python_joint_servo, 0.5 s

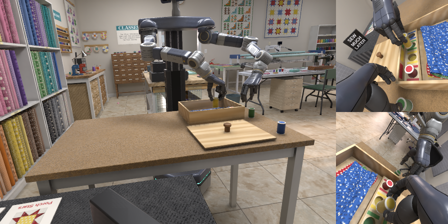R joints 1 73 -87 43 109 -57 -60, 559 94 121, 0 0 -100, 0 100 0, 26, tips 15 24 124, 24 65 126, 7 65 125, -10 43 56, -22 42 51. L joints 51 75 -101 60 116 -51 -63, 577 268 107, 0 0 -100, -53 85 0, 50, tips 15 -14 124, 24 -79 126, 7 -80 126, -10 -41 66, -21 -39 59. Torso joints 650. Base. Camera 1547 -316 360, -95 14 -28, 16 99 -5
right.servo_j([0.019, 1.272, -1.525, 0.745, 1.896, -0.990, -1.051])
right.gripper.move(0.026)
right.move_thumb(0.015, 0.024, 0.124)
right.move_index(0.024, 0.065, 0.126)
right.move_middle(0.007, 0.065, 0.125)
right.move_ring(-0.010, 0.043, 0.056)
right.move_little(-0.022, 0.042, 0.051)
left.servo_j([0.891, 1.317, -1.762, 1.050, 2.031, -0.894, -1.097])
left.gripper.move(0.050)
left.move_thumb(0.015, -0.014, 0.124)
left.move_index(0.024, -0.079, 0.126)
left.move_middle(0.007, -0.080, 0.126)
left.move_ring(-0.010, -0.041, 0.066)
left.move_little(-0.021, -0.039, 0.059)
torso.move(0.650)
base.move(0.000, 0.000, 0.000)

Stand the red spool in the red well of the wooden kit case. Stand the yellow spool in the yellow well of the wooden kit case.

right.servo_j([-0.078, 1.249, -1.494, 0.636, 1.894, -0.973, -1.082])
right.gripper.move(0.011)
right.move_thumb(0.017, 0.035, 0.122)
right.move_index(0.023, 0.057, 0.124)
right.move_middle(0.007, 0.062, 0.124)
left.servo_j([0.951, 1.337, -1.834, 1.143, 1.931, -0.713, -0.801])
left.gripper.move(0.052)
left.move_ring(-0.010, -0.041, 0.065)
